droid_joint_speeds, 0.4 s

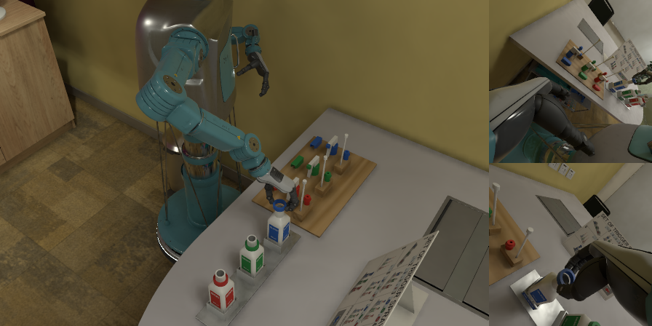R joints 2 107 -39 121 27 -28 88, 369 -474 195, 0 0 -100, 98 -21 0, 33, tips 15 22 124, 21 69 125, 4 70 125. L joints -35 13 15 134 76 -82 35, 190 133 183, -32 -92 -22, -80 14 58, 96, tips 15 12 123, 21 -106 124, 4 -106 125. Torso joints 366. Base. Camera 428 -1448 1281, -12 71 -69, 99 16 -1

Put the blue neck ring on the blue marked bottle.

[-0.02, -0.08, 0.01, -0.04, -0.04, -0.03, -0.02, 0.82, 0.000, 0.000, 0.000, 0.000, 0.000, 0.000, 0.000, 0.000, 0.000, 0.00, 0.00, 0.00, 0.00, 0.00, 0.00, 0.00, 0.00, 0.000, 0.000, 0.000, 0.000, 0.000, 0.000, 0.000, 0.000, 0.000, 0.000, 0.000, 0.000, 0.000]
